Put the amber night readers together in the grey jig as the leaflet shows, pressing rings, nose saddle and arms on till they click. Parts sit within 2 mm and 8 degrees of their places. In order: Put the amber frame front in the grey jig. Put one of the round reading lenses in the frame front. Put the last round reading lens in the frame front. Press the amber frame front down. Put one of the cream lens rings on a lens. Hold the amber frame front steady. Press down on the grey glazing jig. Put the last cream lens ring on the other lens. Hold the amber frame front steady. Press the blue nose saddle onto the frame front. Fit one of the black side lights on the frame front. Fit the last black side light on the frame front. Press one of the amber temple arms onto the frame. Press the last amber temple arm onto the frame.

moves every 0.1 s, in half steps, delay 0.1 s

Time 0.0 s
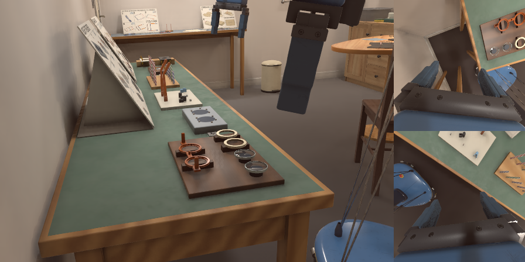C520 R523525558485599497418489556094e607488539 L525525349483599502528503596094e595486398

hold
B502500505
B507501518
B513503534
B518504548
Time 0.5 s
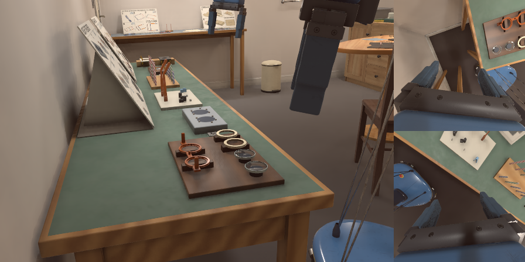C520 R519525553484599496416489553094e604488538 L528525345483599501524504597094e595486397

B522505559
B524506565
B525506566
R503498499 B523505562
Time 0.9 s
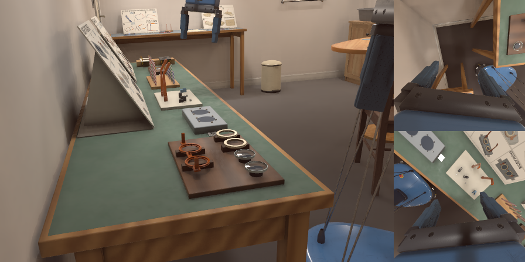C520 R496525526486599494408489537094e585488528 L543526322483599498506503600094e600486387

B520504553
B515503541
B509502526
hold
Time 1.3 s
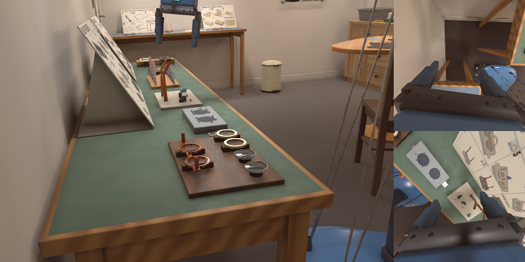C520 R482525501487599492403489523094e568488515 L559526307484599496492503600094e606486379

hold
hold
hold
hold
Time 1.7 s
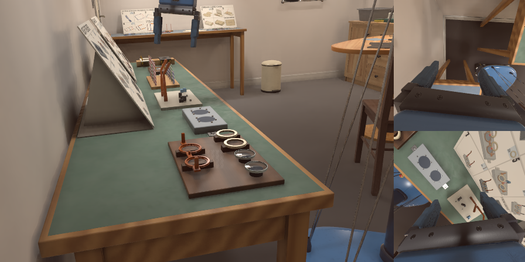C520 R482525500487599491403489522094e566488514 L560525307484599495491503600094e607486378

hold
hold
hold
hold
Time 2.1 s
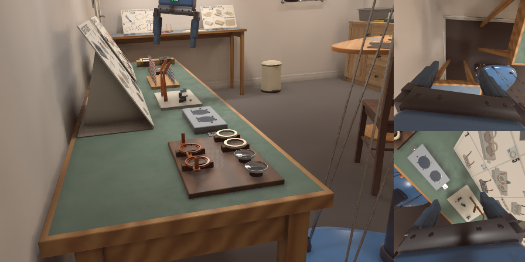C520 R482525500487599492403489522094e566488514 L560526306484599495491503600094e607486378

R502504505499490502500 L487500507497512501497
R501510507500476504491 L469502515493526501491
R499520511501460507500 L448506528487544499500
R498526512501446510484 L430510539482560499483
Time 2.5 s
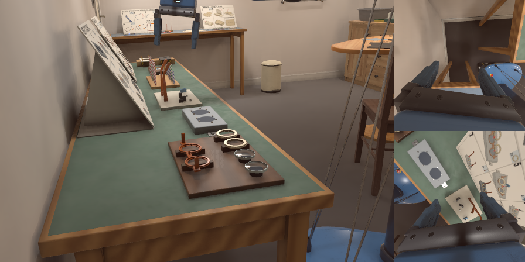C520 R482527501486598490401487509094e567488514 L555526309483598494505507600094e606486379

R500530516502436513500 L419512546480572498500
R501530519503432515477 L415512553478578499488
R502532517505432516500 L416512560478578499500
R504530518505432519493 L420514565478578499492
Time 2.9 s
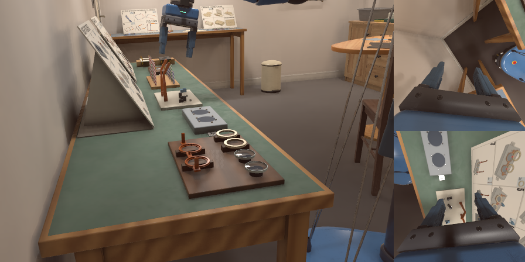C520 R482534505483597484410478462071e571489517 L537529319479597489557521580070e602487384

R504528518505432519500 L424518570476578498500
R504530518507434520493 L427522574475578500492
R504528518508436523500 L429524577475580500500
R505528516510436524492 L433528582473578499493
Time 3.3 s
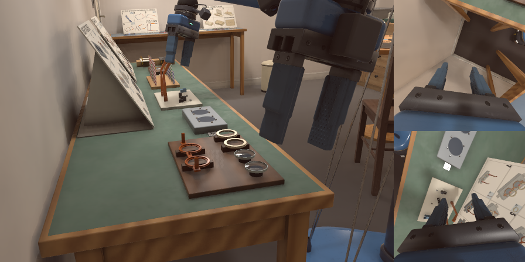C520 R482540509478595478445469423057e575491519 L520533335473595485591530529054e599488391

R505528519511436525500 L438530587473578499500
R505526519511438525493 L441532589473578499492
R508526518513438526500 L446536591470578499500
R506526517514440528493 L453538595470578499492
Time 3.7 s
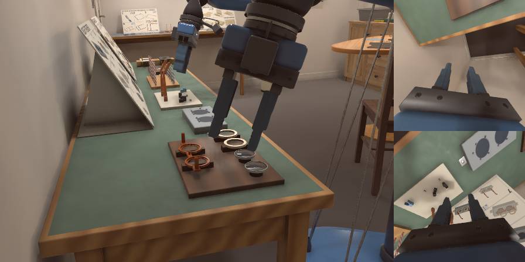C520 R484547513472592473493470405042e579492520 L506540354465592484590528466039e598489398

R507524520516442529500 L456540599469578501500
R510524519517442528494 L462542600469578501494
R508522518518446526500 L469540597469574501500
R508520518518454526497 L474534587471564502497
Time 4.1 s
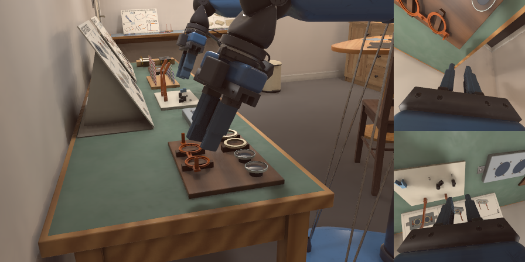C520 R485552517465589470540485410029e584493521 L497550376456589486554513417025e599491405

R507514513514466519500 L485528567477548503500
R505508507509478512500 L493520544487532502500
R503504504505488507500 L497508521495516502500
hold
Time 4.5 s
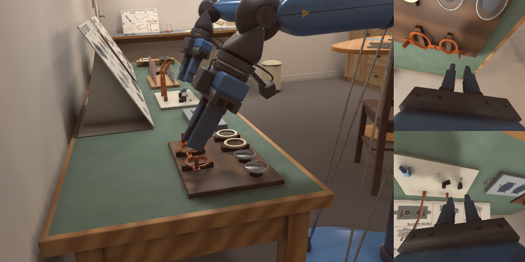C520 R486555519461587469561499421026e587494521 L494555389451586488524500403022e600491409

L500500500
L498500499500500500500
hold
L500500500
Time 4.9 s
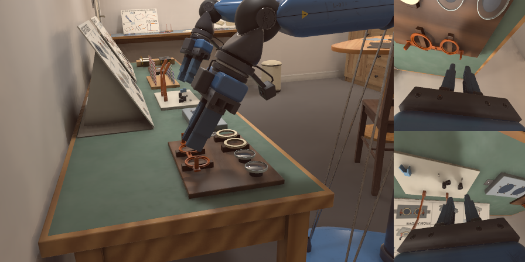C520 R486555519460586469562500421026e587494521 L493555389450586488523500403022e600491409

L502504501
L500512500
L500524500
L500530500
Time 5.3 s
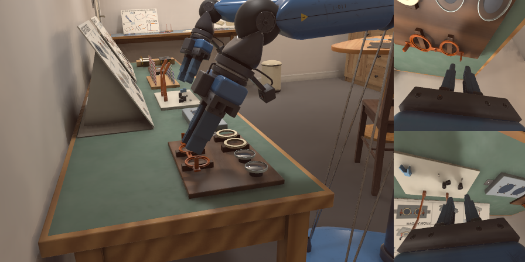C520 R486555519460586469562500421026e587494521 L493557389450586488523500403022e600491409

L502530501
L502526501500500500478
L502518501
L500508500
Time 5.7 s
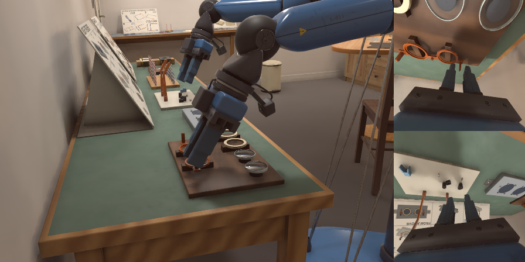C520 R486555519460586469562500421026e587494521 L493564389450586488523500403022e599491409

hold
hold
hold
hold
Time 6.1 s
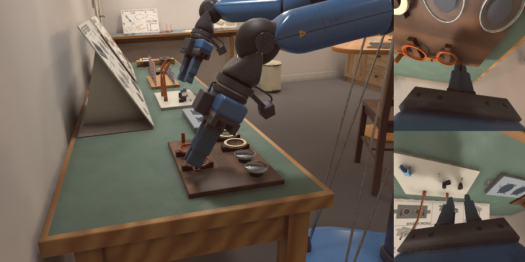C520 R486555519460586469562500421026e587494521 L493564389450586488523500403003e598490409

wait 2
L501492503
L502486505
L503480520
L504480539
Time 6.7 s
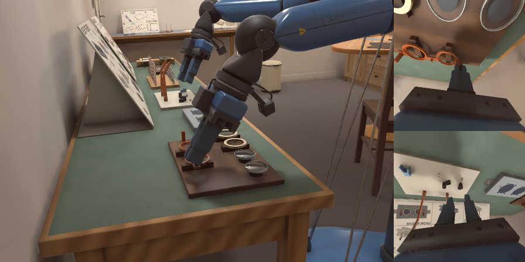C520 R486555519460586469562500421026e587494521 L493562390450586488523500403003e600491409

L506482563
L507486582
L508494596
L509498602
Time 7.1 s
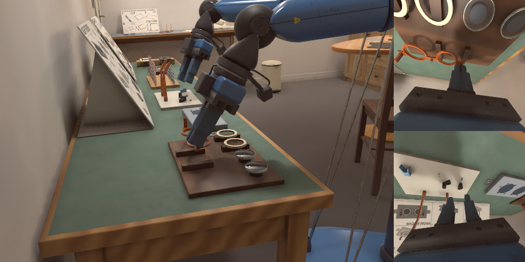C520 R486555519460587469562500421026e587494521 L494559403450586488523499403003e602492412

L510500604503502499500
L510500604
L508500603
L508500603
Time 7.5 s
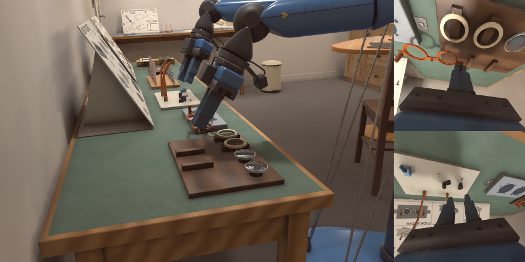C520 R486555519460587469562500421026e587494521 L496559426450586488522500403003e603492417

L509502599
L508504592
L508508571
L506510551
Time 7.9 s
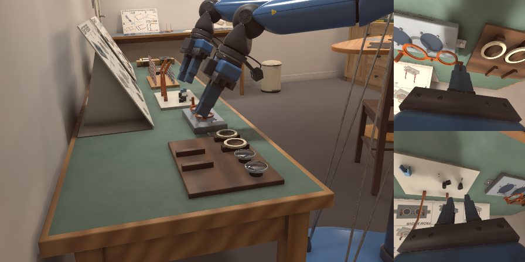C520 R486555519460587469562500421026e587494521 L498559447450586488523500403003e599490424

L502510529
L500508512
hold
hold
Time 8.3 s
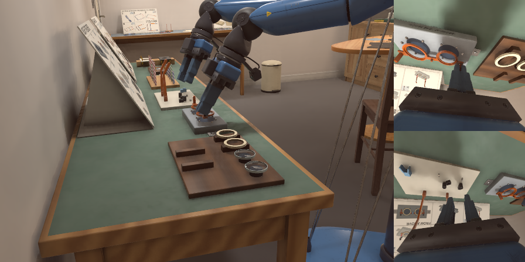C520 R486555519460586469562500421026e587494521 L499561455450586489522500403003e597489427

hold
L502504501
L502508501499498502500
L503510499
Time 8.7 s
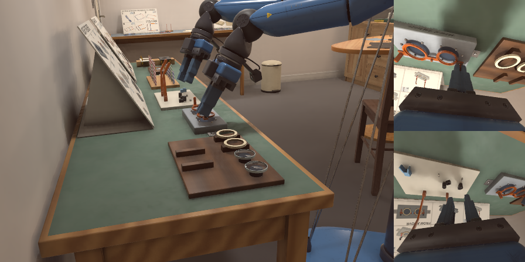C520 R486555519460586469562500421026e587494521 L499562455450586489523500403003e597489427

L501510498
L501510498
L500506500502500501500
hold
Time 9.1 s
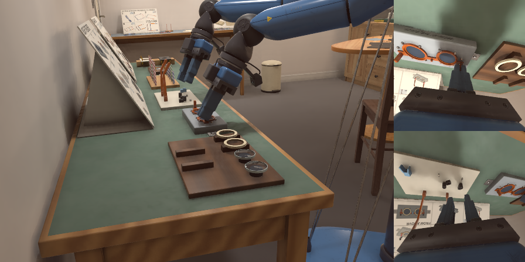C520 R486555519460586469562500421026e587494521 L499564455450586488523500403003e596489428

hold
L500500500500500500512
hold
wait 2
L500500500
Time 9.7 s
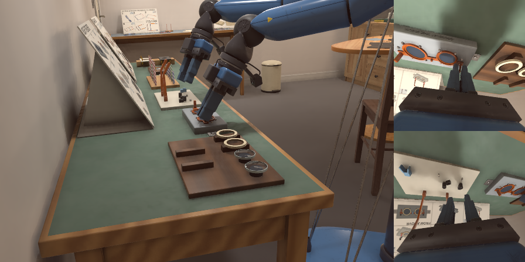C520 R486555519460586469562500421026e587494521 L499565455450586489523501403015e597489427

hold
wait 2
L500492500
L501482498
L503472495500504500500
